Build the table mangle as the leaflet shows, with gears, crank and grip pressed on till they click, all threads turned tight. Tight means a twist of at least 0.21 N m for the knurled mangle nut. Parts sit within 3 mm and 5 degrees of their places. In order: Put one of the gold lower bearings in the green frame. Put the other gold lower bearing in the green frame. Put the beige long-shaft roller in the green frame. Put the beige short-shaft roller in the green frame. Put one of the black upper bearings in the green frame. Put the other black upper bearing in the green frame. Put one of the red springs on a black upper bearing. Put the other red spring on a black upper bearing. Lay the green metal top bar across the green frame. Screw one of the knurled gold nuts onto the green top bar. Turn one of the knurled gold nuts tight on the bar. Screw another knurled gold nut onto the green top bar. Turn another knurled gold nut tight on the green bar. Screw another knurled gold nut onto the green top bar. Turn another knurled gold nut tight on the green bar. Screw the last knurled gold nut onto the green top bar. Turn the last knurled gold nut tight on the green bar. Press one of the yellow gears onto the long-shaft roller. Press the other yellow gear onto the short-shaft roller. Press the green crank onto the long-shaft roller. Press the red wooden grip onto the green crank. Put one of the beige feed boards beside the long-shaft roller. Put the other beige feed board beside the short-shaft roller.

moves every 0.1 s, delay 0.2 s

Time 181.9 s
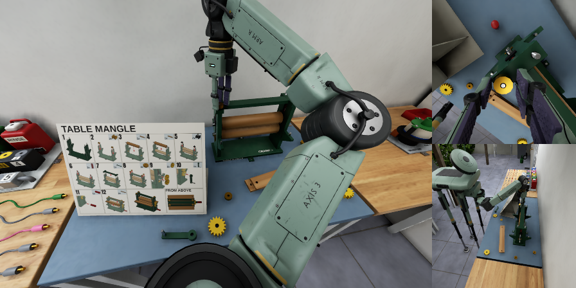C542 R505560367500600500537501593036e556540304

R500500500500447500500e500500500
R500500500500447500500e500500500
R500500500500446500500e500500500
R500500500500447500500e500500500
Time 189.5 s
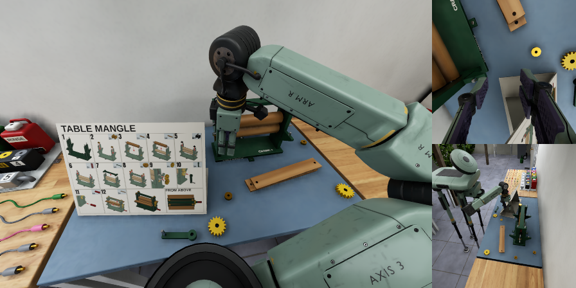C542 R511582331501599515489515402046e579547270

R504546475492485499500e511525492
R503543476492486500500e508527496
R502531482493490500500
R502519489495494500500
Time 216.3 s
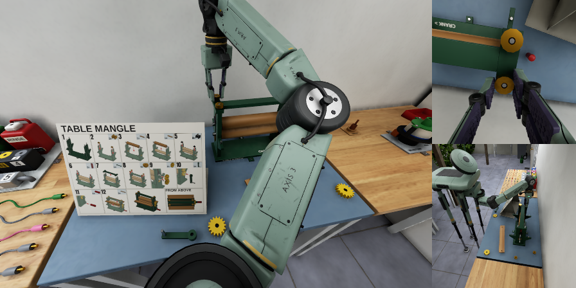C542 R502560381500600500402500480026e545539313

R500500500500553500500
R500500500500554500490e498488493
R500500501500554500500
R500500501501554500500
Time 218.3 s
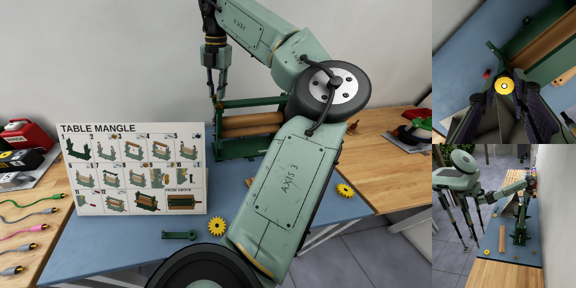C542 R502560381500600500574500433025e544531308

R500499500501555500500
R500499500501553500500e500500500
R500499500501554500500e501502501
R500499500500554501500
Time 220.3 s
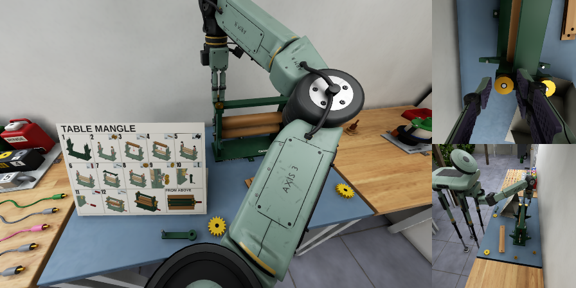C542 R502560381500600501545500410036e545535310

R500500500500446499500
R500500500500448499500
R500500500499447500500
R500501500499448500500e499503503
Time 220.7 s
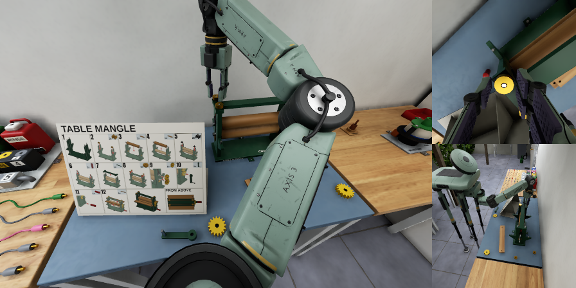C542 R502560381500600501595500470036e545538312

R500501500500447500500
R500499500500446500500e500499499
R500500500500448500500
R500500500500447499500e500498499
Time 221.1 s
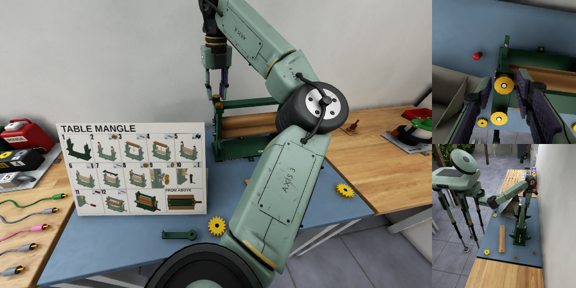C542 R502560381500600500588500547036e545540313

R500500500500447500500e500498499
R500499500500447500500e500499499
R501500500500447500500e500500500
R500500500500446500500e500500500
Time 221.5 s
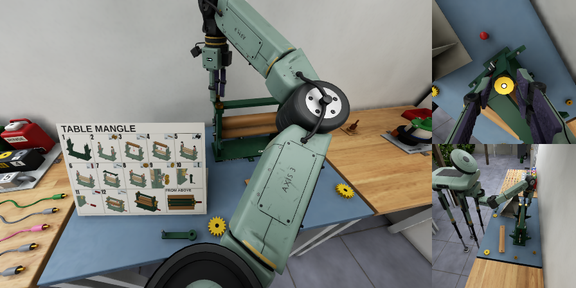C542 R502560381500600500527500596036e545539313

R500500500500447500500e500500500
R500500500500447499500e500499500
R500500500500447499500e500499500
R500500500500448500500e500500500
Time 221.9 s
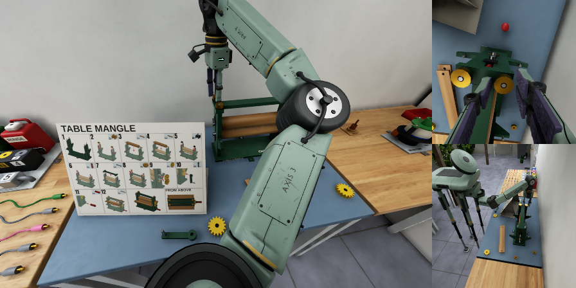C542 R502560381500600500448500585036e545539313

R500500500500447500500e500501500
R500500500500447500500e500500500
R500500500500447499500e499499501
R500500500500451499482e499499500
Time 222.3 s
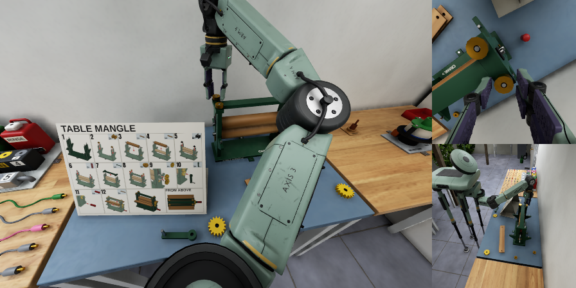C542 R502560381500600501402500522036e545539313

R500500500500469500500
R500500500500491500500
R500500500500519500500
R499500500500541500500
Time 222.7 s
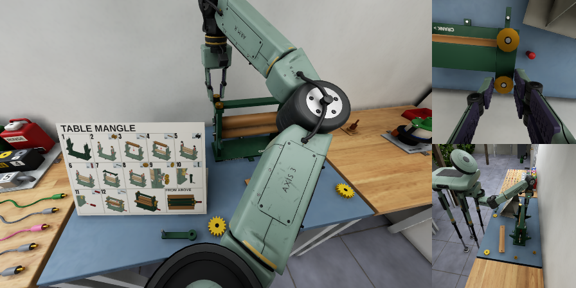C542 R502560381500600501403500475026e545539313

R500500500500550500500
R500500500500552501500
R499500500500552501490
R499500500500552500500e498488493
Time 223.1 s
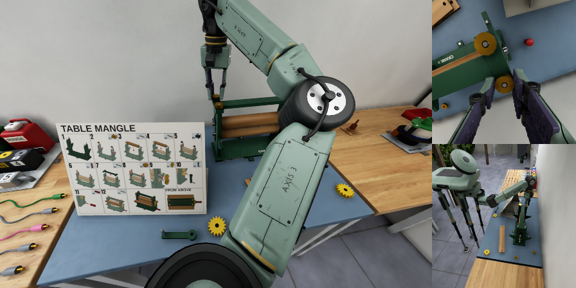C542 R502560381501600500409500542025e545536311

R499500500500551500500
R499500501501552500500
R499500501501551500500e499495497
R500500501501551501500e501499499
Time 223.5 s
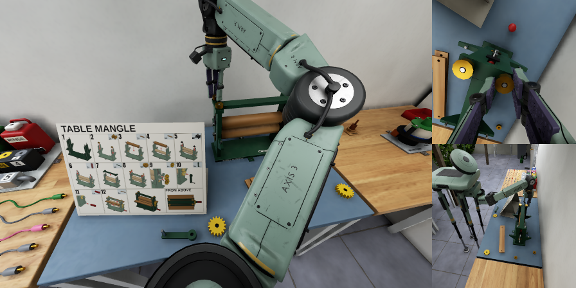C542 R502560381501600500466500594025e544531308

R500500501501551501500
R500500501501551500500e500500500
R500500501501552500500
R500500501501551500500e500500500
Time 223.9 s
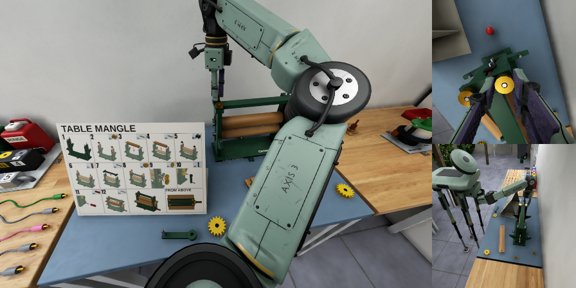C542 R502560381500600500542500591025e544531308

R500500501501551500500e501502501
R500499501501551500500
R500499501501551500500e500501501
R501499501501552500500
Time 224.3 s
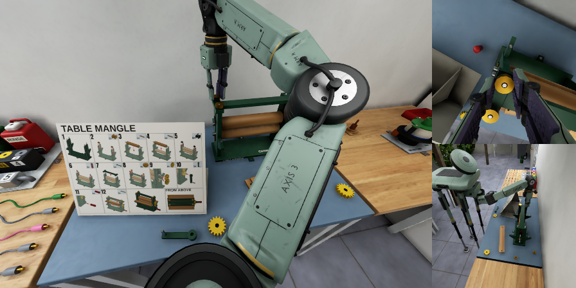C542 R502560381500600500593500536025e544530308

R501499501500551500500e500501501
R501499501500551500500
R501499500500551500500e500497498
R501499500501551500500e501502501
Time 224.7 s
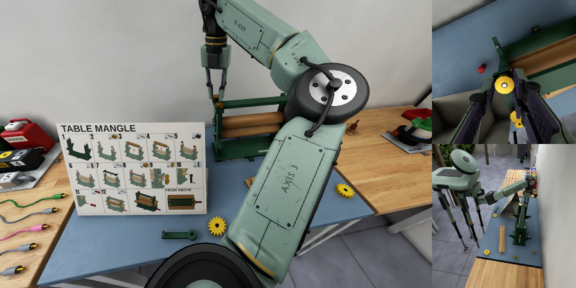C542 R502560381500600500591500459025e544531308

R501499500501551500500
R501499500500550500500e500500500
R500499500500552500500e500500501
R500499500500552500500e500501501
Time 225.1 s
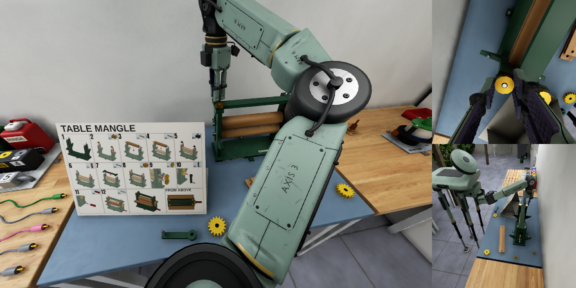C542 R502560381500600500537500407026e544531308

R499499500500551500500e499501501
R499499500500550500500
R499500501501532500490
R500500500501512500490
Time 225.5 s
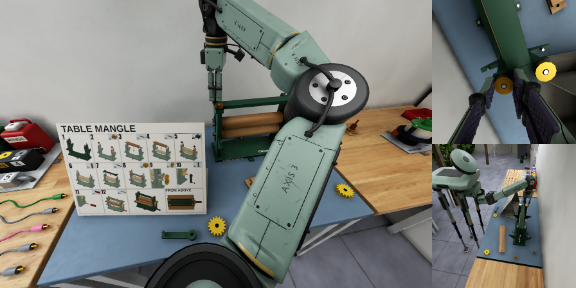C542 R502560381500600500463500407026e544530308

R500500500500503500490
hold
hold
hold
hold
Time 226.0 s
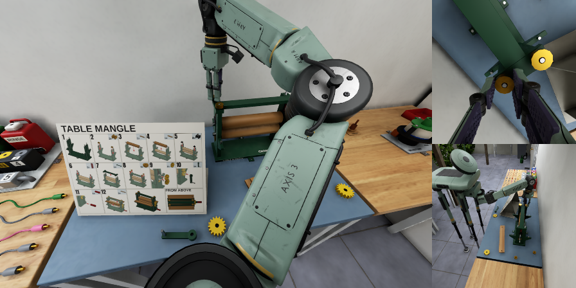C542 R502560381501600500454501411025e544530307

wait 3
R500501500500515501500
R500501500500527501500
R500500500500520500500
hold
R499500501500502500500
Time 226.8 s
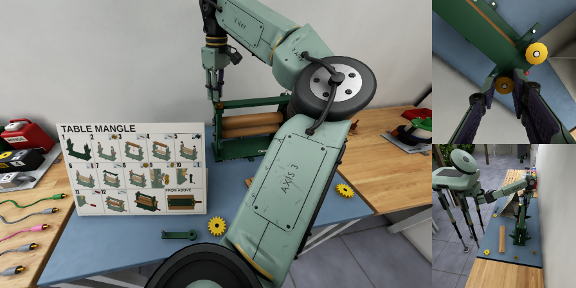C542 R502560381500600500434500425025e543528306

hold
R499500501501501500517
hold
R499500501500500500500
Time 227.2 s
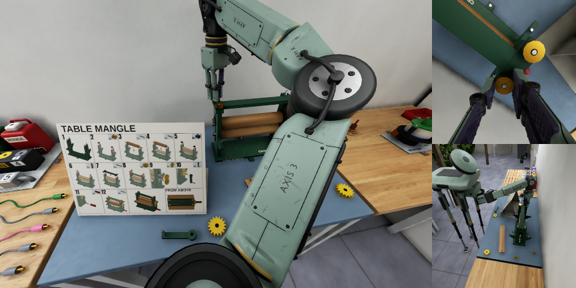C542 R502560381500600500433500426025e543528306

hold
hold
hold
hold
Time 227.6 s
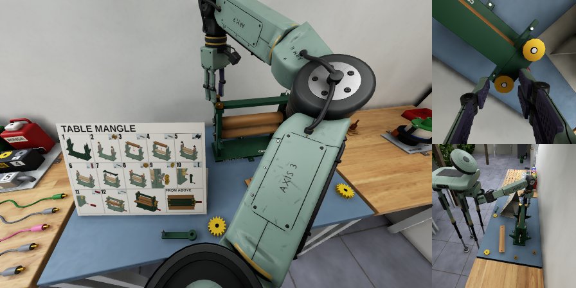C542 R502560381500600500432500426042e543528306

hold
R500498500
R500494500e499501501
R500488501501500500500e498501503
R500484505502500500504e495500504
R499482515505500499500e489500507
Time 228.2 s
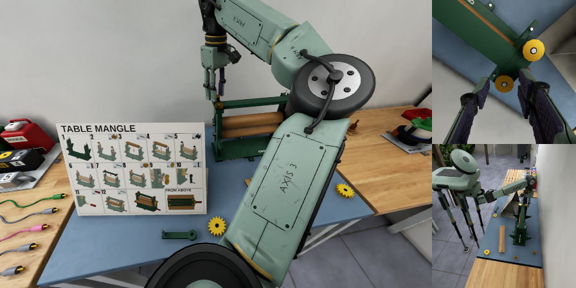C542 R502558381500600500432500426042e543528307

R496481526508500499500e482500511
R494486534509500499500e478501514
R494495537509500499500
R495514528
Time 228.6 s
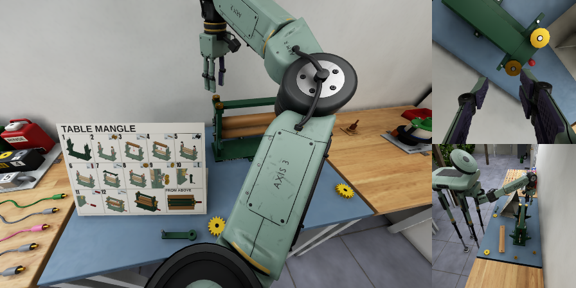C542 R501550390501600509433507427046e535528312

R497532515500500500500
R499545504494500501500
R500548499491500501500
R499539497491500501500
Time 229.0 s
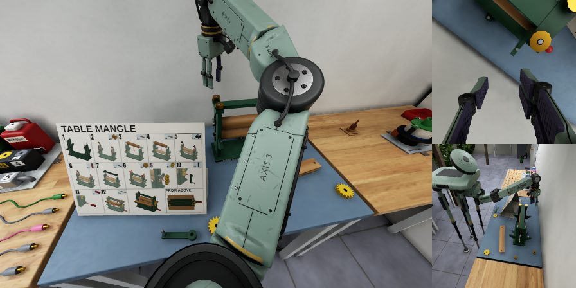C542 R499559399501599512433510427046e534534317

R499524498494500501500
R499511499497500500500
hold
hold
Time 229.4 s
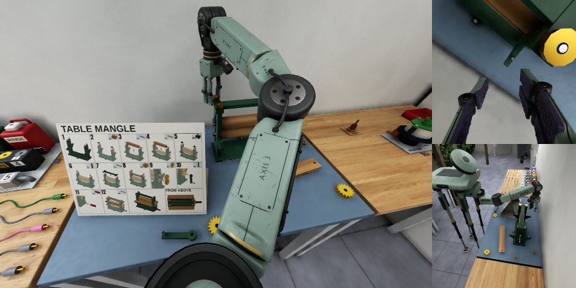C542 R499573399500600501432501426046e535540320

hold
hold
hold
B500497500
B500492500
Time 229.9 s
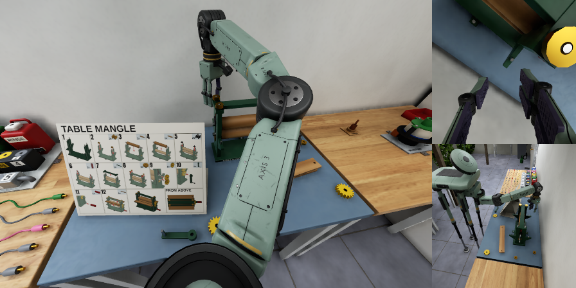C542 R499574399500600501432501426046e534540320

B500487500
B500482500
B500478500
B500474500
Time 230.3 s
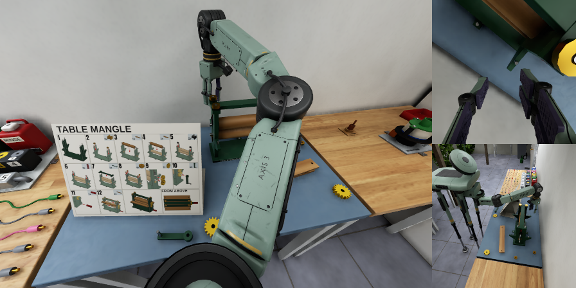C542 R499573399501600501432501426046e535540320

B500470500
B500466500
B500463499
B499461499
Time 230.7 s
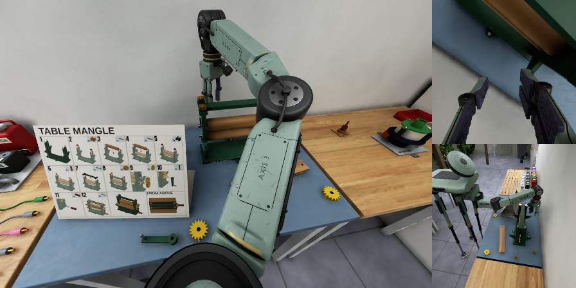C542 R499573399501600501432501426046e534540320

B499460500
R500500499 B500458500
B500457500
B500457500
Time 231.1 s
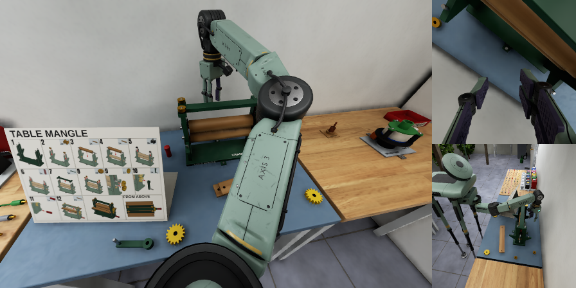C542 R499573399500600501432501426046e535540320

B500459500
B500461500
B500463500
B500466500
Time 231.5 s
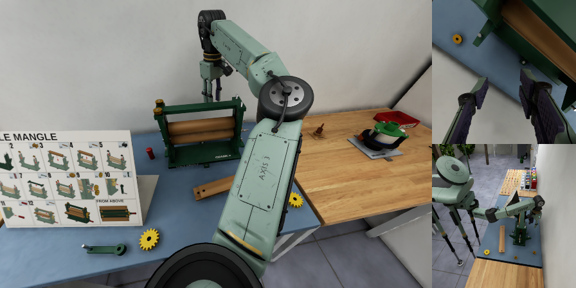C542 R499574398500600501432501426046e535540320

B500470500
B500473500
B500477500
B500481499
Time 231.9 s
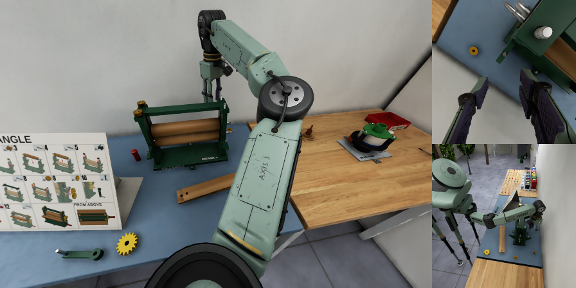C542 R499574398500600501432501426046e535540320

B500486500
B499492500
hold
hold
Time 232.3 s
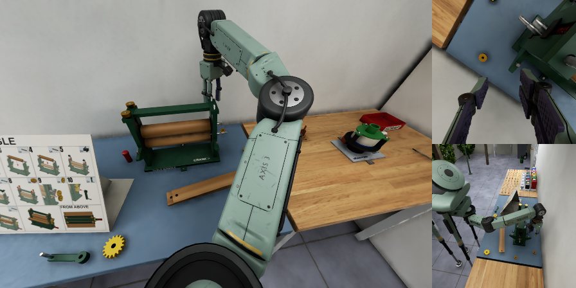C542 R499574398500600501432501426046e534540319

hold
hold
hold
hold
R504504503
